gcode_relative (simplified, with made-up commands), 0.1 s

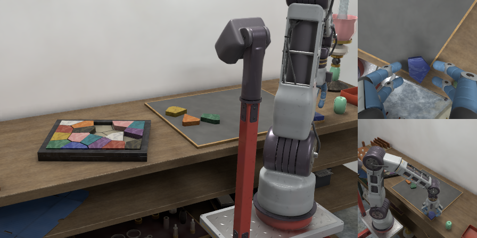R 563 -284 45, 1 -1 -100, 52 -86 1, 62, tips 18 -39 139, 18 39 140, -18 39 139, -18 -39 140. Camera -587 785 620, 83 -41 -38, -44 -90 1

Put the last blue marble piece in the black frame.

G91 G1 X0.7 Y-0.1 Z-6.0 A0.0 B0.0 C0.0 S53.3
M100 (thumb) 0.0 3.0 -5.0
M100 (index) 0.0 -3.0 -5.0
M100 (middle) 0.0 -3.0 -5.0
M100 (ring) 0.0 3.0 -5.0
